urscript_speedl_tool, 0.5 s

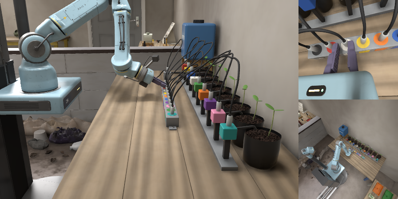R 57 295 1096, 88 47 -1, -1 0 -100, 19. Base. Camera 359, 0 31 95, 100 1 0

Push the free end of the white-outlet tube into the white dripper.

speedl(in_tool([0.006, -0.094, -0.120, -0.22, -0.53, 0.15]), a=5)
rq_move(187)
set_base([0.000, 0.000, 0.000])
